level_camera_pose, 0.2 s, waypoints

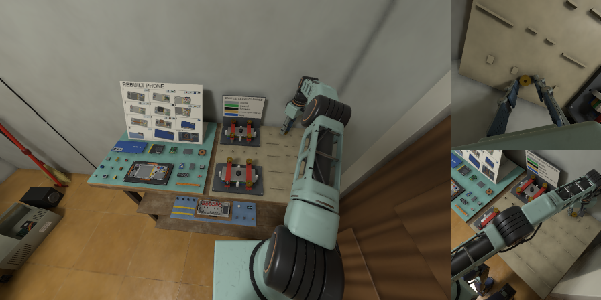R 355 620 699, -4 100 6, -81 0 -59, 39. Base. Head 0 49. Camera 639, 0 75 66, 100 0 0
R589655425496600506419500441039 B500500500 E500500

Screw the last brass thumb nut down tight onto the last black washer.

R589655425496600506419500441000
